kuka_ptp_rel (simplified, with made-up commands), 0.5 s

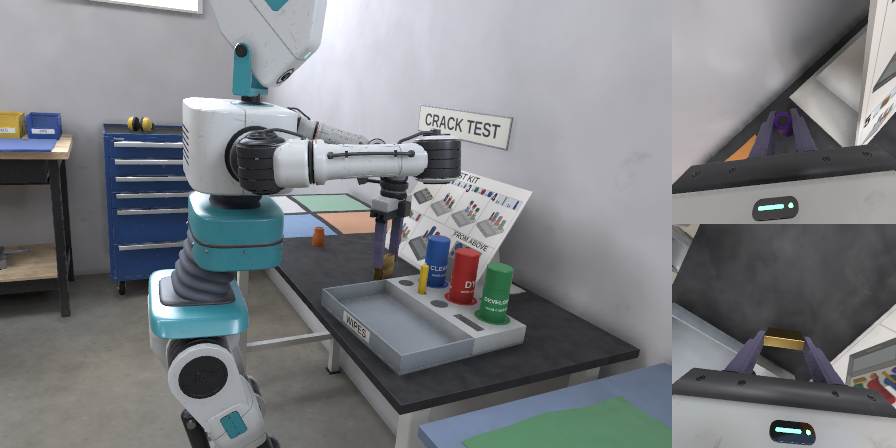R joints 96 20 -101 100 -85 81 -46, 419 -39 57, -1 0 -100, 81 58 0, 70. L joints 93 47 -105 70 -75 44 -16, 679 286 70, 48 -31 -82, -54 -84 0, 26. Torso joints 360. Base. Camera -149 -1114 489, 35 89 -28, 94 -35 8

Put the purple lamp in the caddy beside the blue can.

R: PTP_REL {A1 7.45, A2 1.21, A3 5.26, A4 -0.27, A5 7.86, A6 6.92, A7 5.20}
R: GRIP(63.7)
L: PTP_REL {A1 2.59, A2 1.64, A3 0.34, A4 2.24, A5 -0.44, A6 2.50, A7 1.26}
L: GRIP(19.6)
SET_torso({t1 0.8})
